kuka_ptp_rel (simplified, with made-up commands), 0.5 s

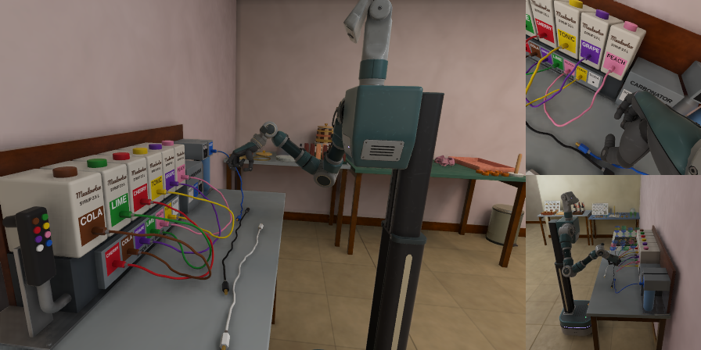R joints 7 35 13 118 55 -85 12, 485 -255 1018, 2 34 -94, 99 9 6, 17, tips 18 24 107, 17 69 108, 6 44 74, -10 41 66, -21 39 59. Torso joints 781. Base. Camera 266 897 1290, 10 -97 -23, -99 -11 3

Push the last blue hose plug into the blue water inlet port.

PTP_REL {A1 -9.35, A2 -7.18, A3 0.66, A4 -8.16, A5 -3.45, A6 12.26, A7 -4.80}
